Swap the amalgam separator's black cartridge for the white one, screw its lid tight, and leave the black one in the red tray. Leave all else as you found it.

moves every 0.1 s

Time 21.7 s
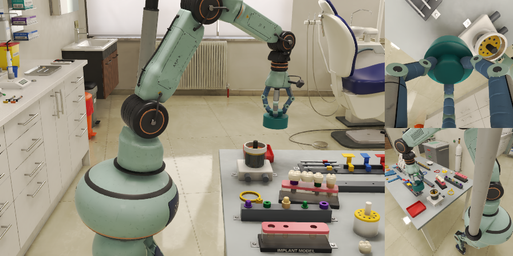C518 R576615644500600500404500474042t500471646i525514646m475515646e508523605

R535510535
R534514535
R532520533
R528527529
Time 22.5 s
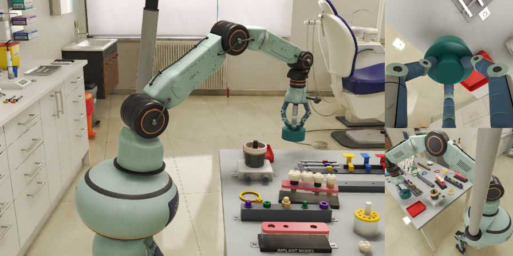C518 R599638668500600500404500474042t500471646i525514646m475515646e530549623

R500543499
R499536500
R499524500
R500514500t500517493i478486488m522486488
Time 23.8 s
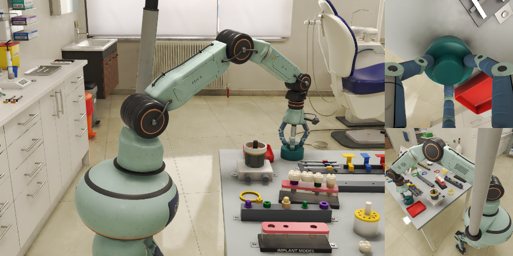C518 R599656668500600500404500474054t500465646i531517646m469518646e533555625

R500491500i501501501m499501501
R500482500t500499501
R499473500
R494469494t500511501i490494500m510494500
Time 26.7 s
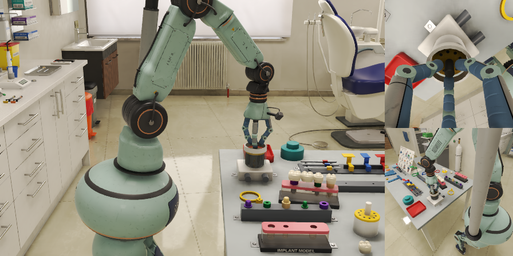C518 R556638624500600500404500474023t500481646i517510647m483510647e498516596

Rt500505500i496497500m504497500
Ri496497500m504497500
Rt500505500i495498500m505498500
Rt500505500i495498500m505498500
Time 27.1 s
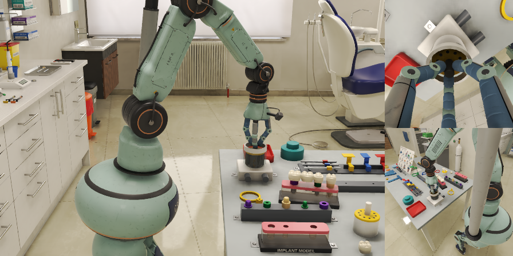C518 R556638624500600500403500474013t500486647i513507647m487507647e499516596

Rt500501500i499500500m501500500
Rt500509495i487493492m512493493
R499494500t500518489i476486483m523486483
R500485500t500525484i469482475m530482475
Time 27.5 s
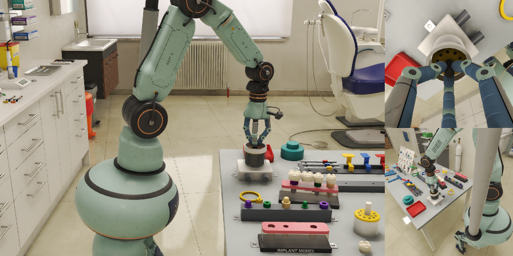C518 R556636624500600500403500474010t500488646i512507646m489506646e498516596

R501471500t500523485
R500459500i471483476
R500455501
R501459504
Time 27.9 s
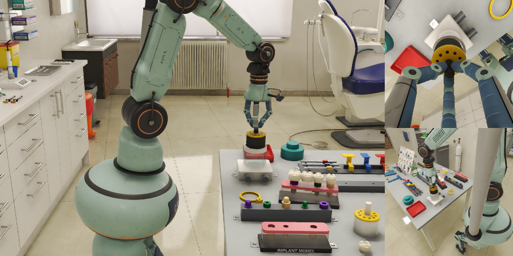C518 R556619624501600500403501474009t500488646i511506646m489506646e489513592

R503470514
R506483525
R508497538
R510507547
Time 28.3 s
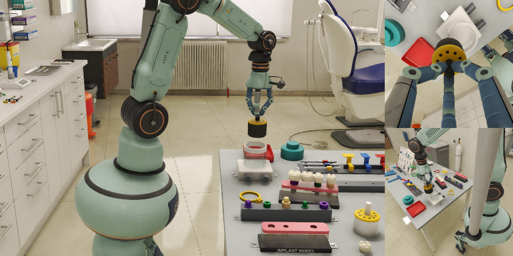C518 R558613634500600500404500474009t500488646i511506646m489506646e491513595

R510516550
R509522548
R509526545
R509530542
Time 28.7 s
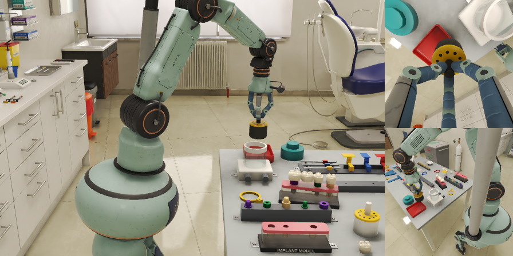C518 R562622655500600500404500474009t500488646i511506646m489506646e502520607

R507533536
R505533528
R503526516
R502518506
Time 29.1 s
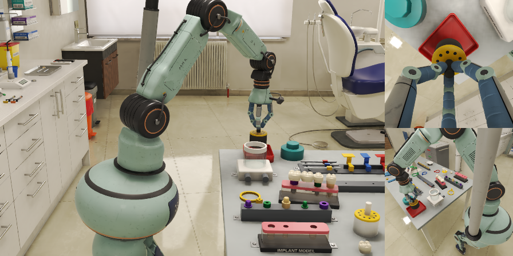C518 R565637668500600500403500474009t500488646i511506646m489506646e510528618

R501508501
hold
hold
R499504500
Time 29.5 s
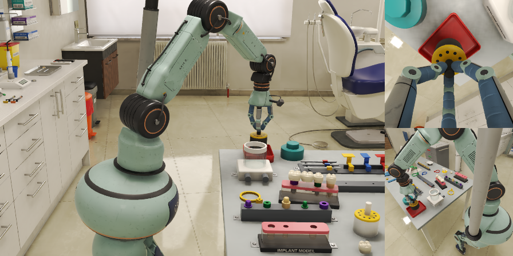C518 R565638668500600500403500474009t500488646i511506646m489506646e511529618

R499510500
R500516500
R500518499
R500515499
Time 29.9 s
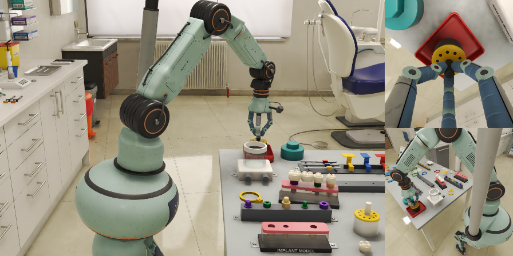C518 R565645668500600500404500474009t500488646i511506646m489506646e513531620

R500510500t500517490i477486484m523487484
R500505500t500506497i492495496m508495496
R499503500t500499500i501500500m499500500
Rt500497500i503502500m497502500
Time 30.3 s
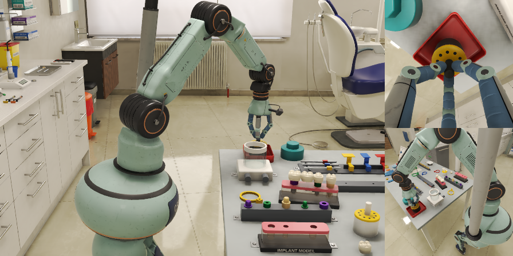C518 R565647668500600501403500474012t500487646i513507647m488507646e514532621

R500503500t500495500i504503500m496503500
Rt500490500i508505500m491505500
Rt500491500m493504500
Rt500494500i505503500
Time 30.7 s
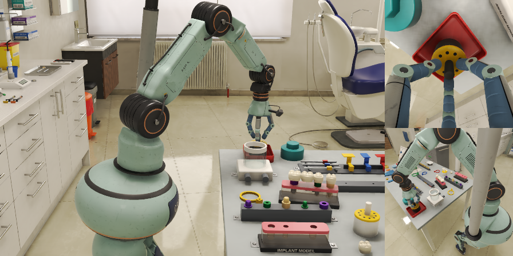C518 R565648668500600500403500474029t500477646i520511646m481511646e514533621

R500498500
R500493500
R500485499
R502473496500501500500
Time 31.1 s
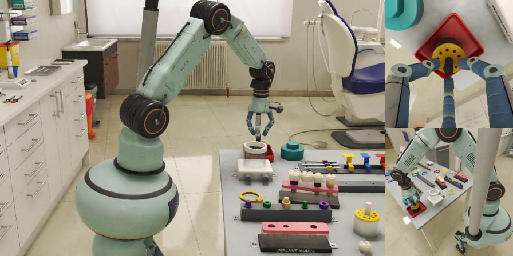C518 R565643668500600500403500474031t500476646i521512646m480512646e513531620

R505465490500502500500
R510466477500504500500
R514471465499506500500
R517478458499507501500
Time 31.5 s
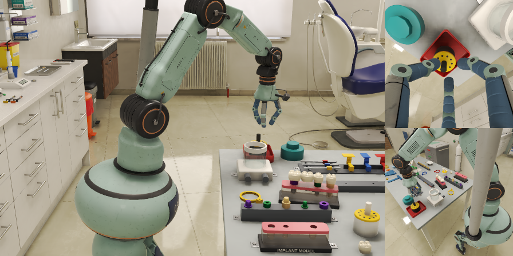C518 R570629656500600500402500481031t500476646i521512646m480512646e509525612

R518484455500508501500
R519489452500508500500
R519493452499508500500
R520496451499509500500
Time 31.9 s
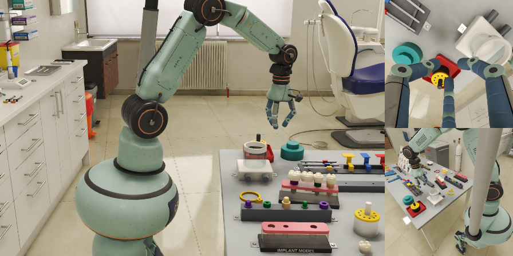C518 R578625635500600501400500493031t500476646i521512646m480512646e509522602

R520498452499508500500
R520499451499508500500
R520500451500509500500
R520502452500509499500
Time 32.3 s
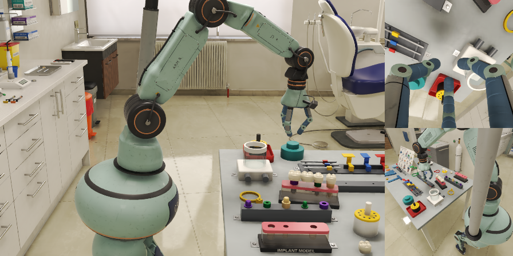C518 R585624616499600501400499505031t500476646i521512646m480512646e511523595

R520503452499508499500
R520504452499508500500
R519504452499508500500
R520505451499508500500
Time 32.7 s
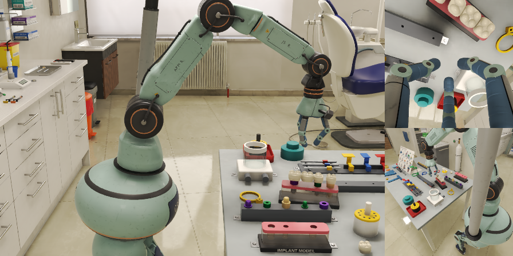C518 R595626592500600500402500519031t500476646i521512646m480512646e516526588

R520506451500508500500
R520507451500509500500
R519507452499509499500
R520508452499508499500
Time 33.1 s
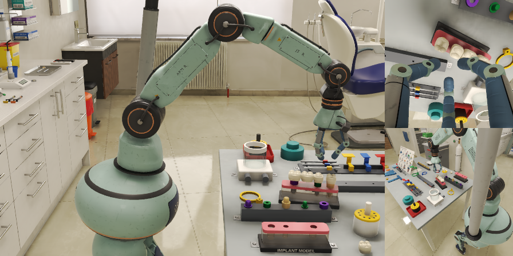C518 R604629570500600501405500531031t500476646i521512646m480512646e523531580

R520508452499508500500
R519509452499508500500
R519510452500508499500
R520510452500508499500
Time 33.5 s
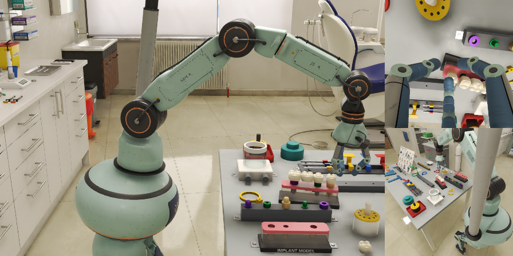C518 R612633549500600501410500543031t500476646i521512646m480512646e532541571

R519510453499508500500
R518511456499508500500
R516511461499507500500
R511509472500505499500
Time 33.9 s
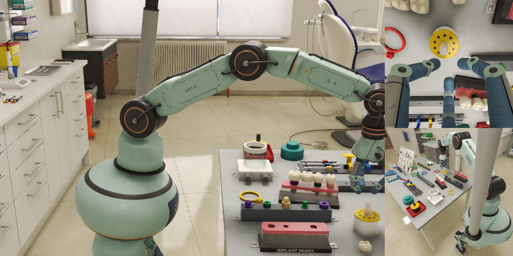C518 R619637531499600500415499552031t500476646i521512646m480512646e539555561

R506506485500503499500
R503503494
hold
R500500500
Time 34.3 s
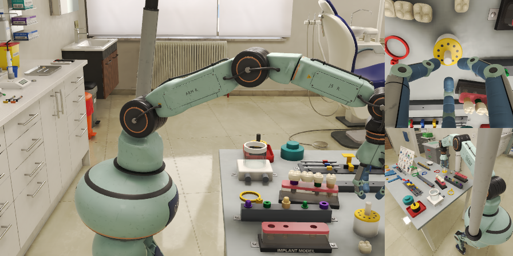C518 R620638528500600500416500554031t500476646i521512646m480512646e541559558

hold
hold
R501501500
R501504499
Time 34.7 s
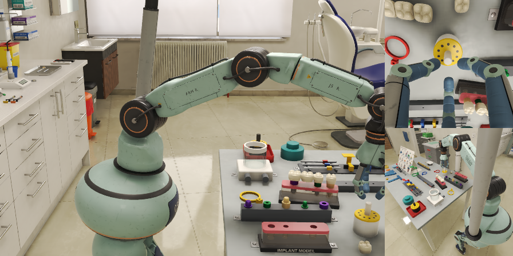C518 R620639528500600500416500554031t500476646i521512646m480512646e541559558

R502509498
R501516498
R501520500t500504500i496498500m504498500
R500517500
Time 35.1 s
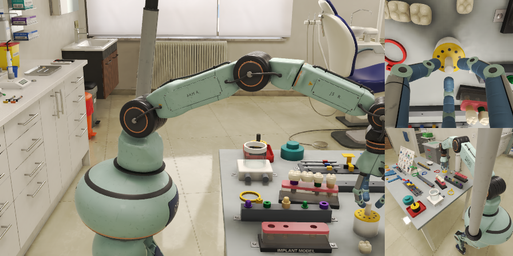C518 R621646528500600500416500554028t500478646i520511646m481511646e542562558

R500511500i496498500
R500505500t500504500i496498500m504498500
Ri496498500m504498500
Rt500504500i496498500
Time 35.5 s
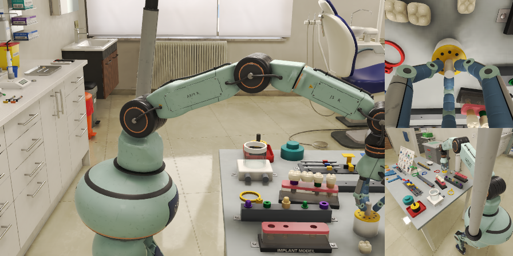C518 R621648527500600500416500554020t500482646i516509647m485509646e543563558

R500500500t500504500i496497500m504498500
Rt500504500i496497500m504498500
Rt500504500i496497500m504498500
R500499500t500499500i499499499m501499499
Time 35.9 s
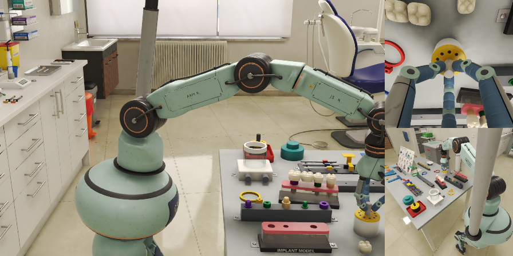C518 R621648527500600500416500554013t500486647i513507647m488507647e543563558

R500494500t500509496i487493493m512493493
R500485500t500518490i476487483m523487484
R500471500t500524485i470483476m529484477
R500459500
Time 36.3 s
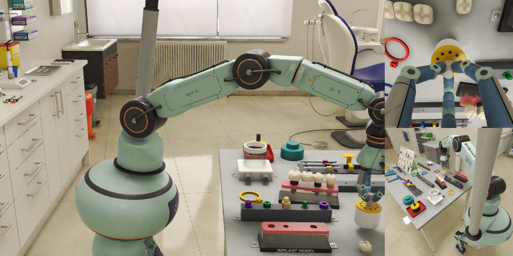C518 R621641527500600500416500554009t500487646i511506646m489506646e541561558

R498452503500499500500
R494451509500498500500
R487456520500496500500i472483477
R480463530500494501500
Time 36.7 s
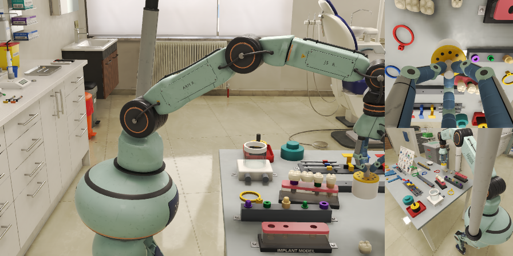C518 R618621532501600500414501551009t500488645i511506646m489506646e536550561

R474471537500494501500
R472479540500494500500
R471485541500494500500
R470489542500493501500
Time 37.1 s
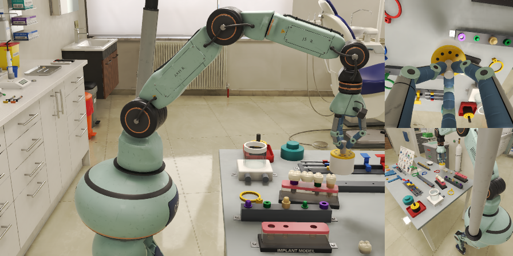C518 R605610551501600500409501542009t500488645i511506646m489506646e523533572

R470492544501492501500
R470494544501491501500
R470497545500491501500
R470498545500490500500
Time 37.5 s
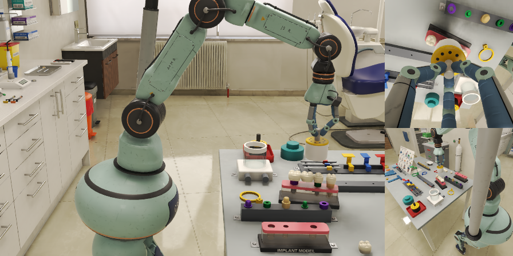C518 R591608571500600499404500529009t500488645i511506646m489506646e510522580

R470500544501490500500
R469501543501489501500
R470502543501488501500
R470504544501487501500
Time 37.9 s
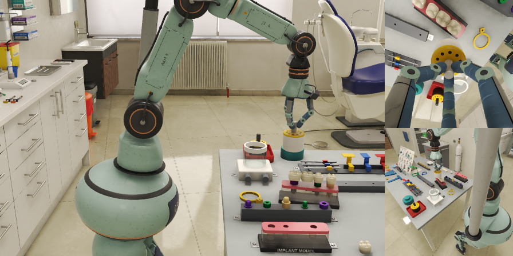C518 R580609588500600500401500514009t500488645i511506646m489506646e499516586

R470505544500487500500
R470506543500486500500
R470507543501485501500
R471509543501485501500
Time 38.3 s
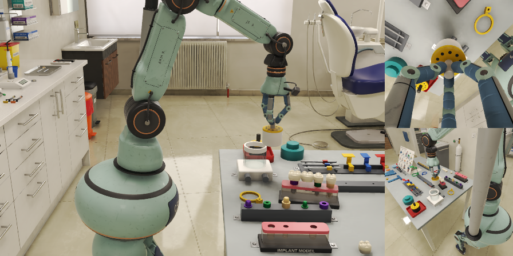C518 R565612610500600499401500490009t500488645i511506646m489506646e490513589

R473510540501486500500
R476511535501488500500
R483510525501492501500
R490509515501496501500
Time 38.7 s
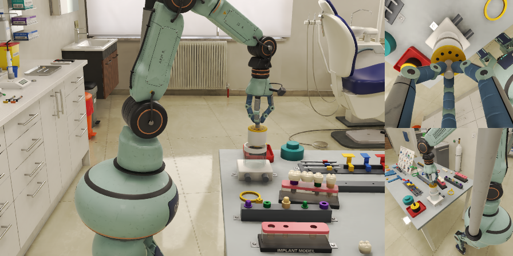C518 R556617623500600500403500475009t500488645i511506646m489506646e488512591

R496505506
hold
R500500500
hold
hold
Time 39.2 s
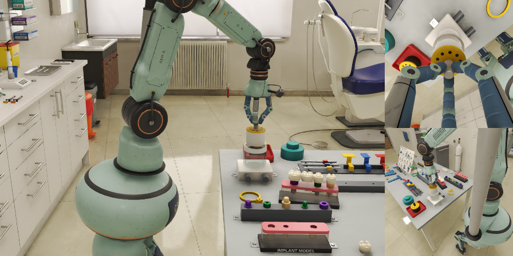C518 R555618624500600500403500474009t500488645i511506646m489506646e488512591

R500502499
R500504499
R500505499
R500504500
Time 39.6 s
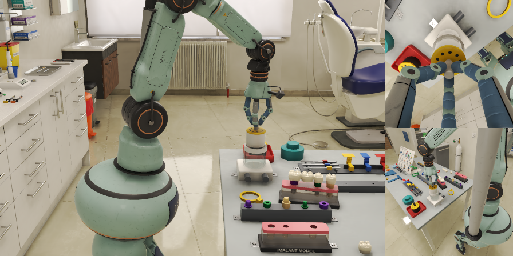C518 R555619624500600500403500474009t500488645i511506646m489506646e488512591

R500504500
R500504500
hold
hold
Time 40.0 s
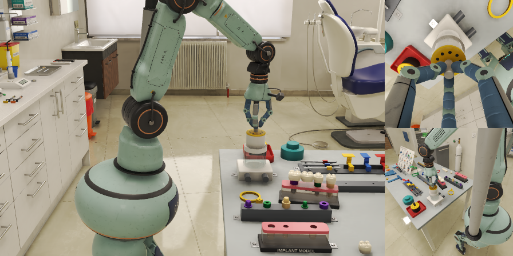C518 R556621624500600500403500474009t500488645i511506646m489506646e489513592

R499500500
hold
R500501500
R500505500
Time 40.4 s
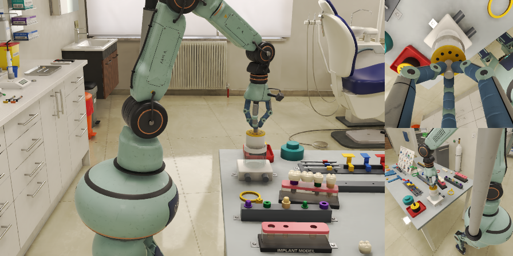C518 R555621624500600500403500474009t500488645i511506646m489506646e489513592

R500511500
R501520500
R501526500i473482477m528485478
R500528501
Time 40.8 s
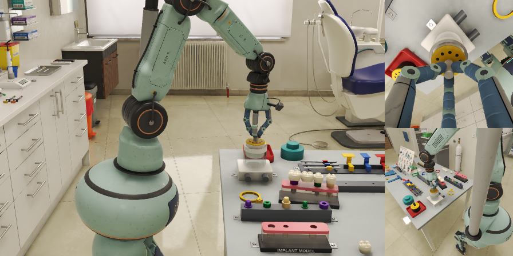C518 R556631624500600500403500474009t500488645i511506646m489506645e494514594

R500526501
R499520500
R499512500t500516491i478486484m522488485
R500506500t500506497i492495496m508496496
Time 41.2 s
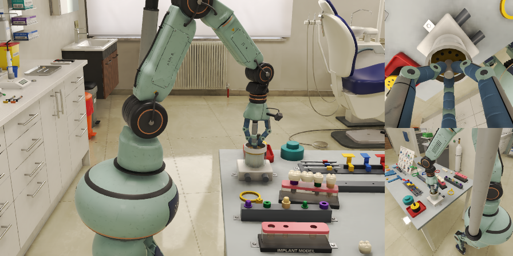C518 R555638624500600500403500474009t500487645i511506646m489506646e499516596

R500503500t500499500i501500500m499500500
Rt500497500i503502500m497502500
Rt500495500i504502500m496502500
Rt500491500i509505500m492505500
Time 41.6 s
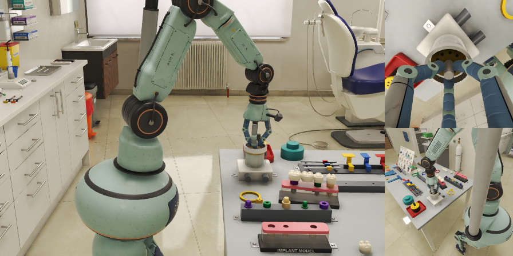C518 R556639624500600500403500474017t500483645i514508646m486508646e499517596

Rt500492501
Rt500495501i505503501m495503501
R500499500t500494501i506503501m494503501
R500493500t500483500i514508500m485508500
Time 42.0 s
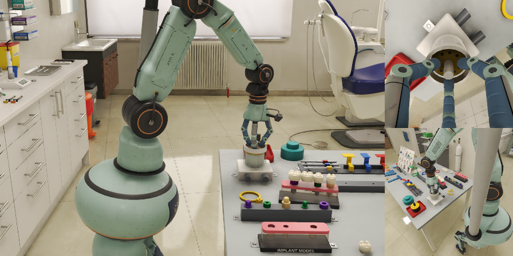C518 R555638624500600500403500474034t500475647i522512647m478512647e499517596

R501485500t500484500i514508500m486508500
R503474502
R507466507
R515469516
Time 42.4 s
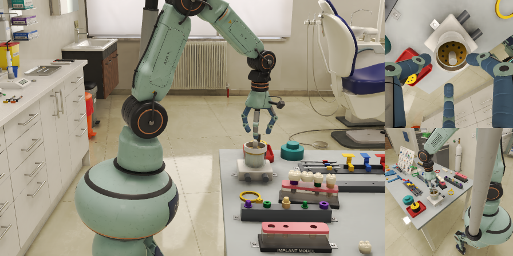C518 R558626626500600501403500475063t500460646i534520647m466520646e494515594

R524477525
R532489532
R537499536
R538508538
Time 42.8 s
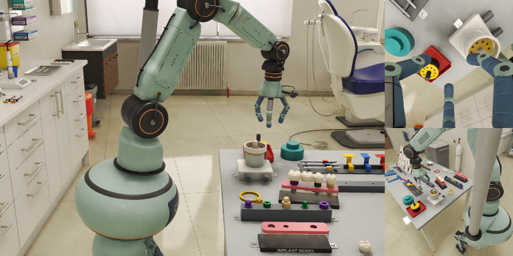C518 R572623640499600500403499474064t500460646i535520647m466520646e503519601

R536513537
R535517537
R535520535
R534524534
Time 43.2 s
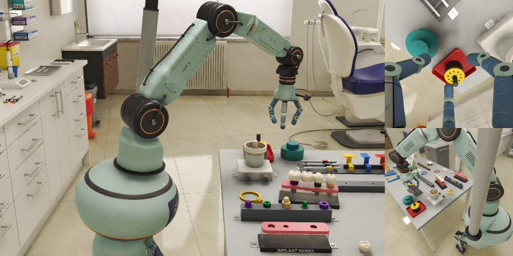C518 R587630656499600500403499474064t500460646i535520647m466520646e518532613

R532528532500500499500
R528530528
R523530523
R513524513
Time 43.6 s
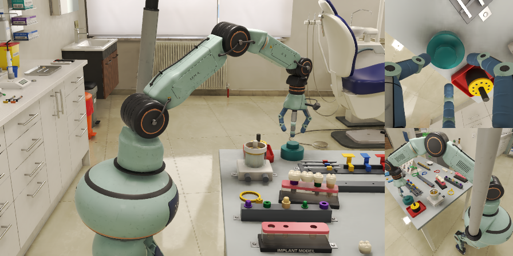C518 R599643667499600499403499474064t500460646i535520647m466520646e530549623

R504518505
R501509501
R500503500
hold
hold
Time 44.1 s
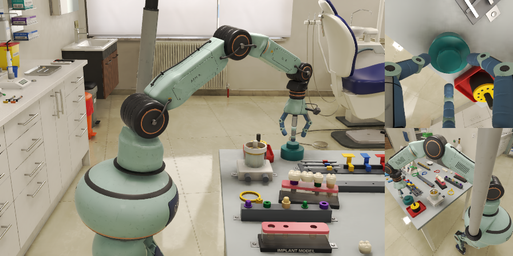C518 R599646668500600500403500474064t500460646i535520647m466520646e531552624

R500504499
R500509499
R500515500
R499519500t500506500i494497500m505497500
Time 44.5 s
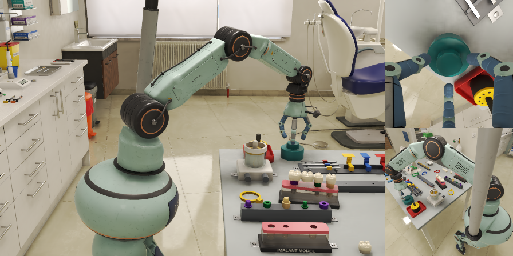C518 R599649668500600500403500474064t500460646i535520647m466520646e532553625

R499516500t500512500i489494500m510494500
R500509500t500512500i489494500m510494500
R500505500i493496500
Rt500506498i491495497m509495497
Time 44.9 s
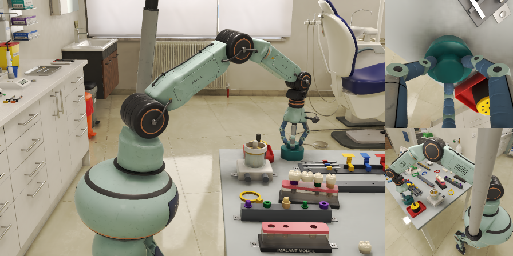C518 R599654668500600500403500474045t500470647i527515647m473516647e533555625

Rt500516493i479488489m521488490
Rt500525488i469482481m531482482
R500500500
R500494500
